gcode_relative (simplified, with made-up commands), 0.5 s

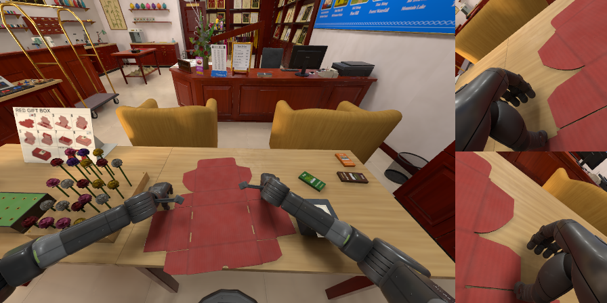R 519 -145 821, 16 -3 -99, 97 -17 16, 53, tips 15 12 124, 21 80 125, 4 80 125, -13 81 122, -28 83 109. L 458 268 821, 16 2 -99, -97 -17 -16, 53, tips 14 -12 125, 21 -80 126, 4 -81 125, -12 -81 122, -28 -83 110. Base. Head 2 38. Camera 96 3 1399, 77 2 -64, 3 -100 0

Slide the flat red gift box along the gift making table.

T1 G91 G1 X-11.1 Y-2.5 Z33.1 A0.0 B0.0 C0.0 S56.4
T1 M100 (thumb) -0.7 1.9 0.6
T2 G91 G1 X-17.0 Y3.5 Z33.5 A0.0 B0.0 C0.0 S59.9
T2 M100 (thumb) 1.7 -1.9 1.1
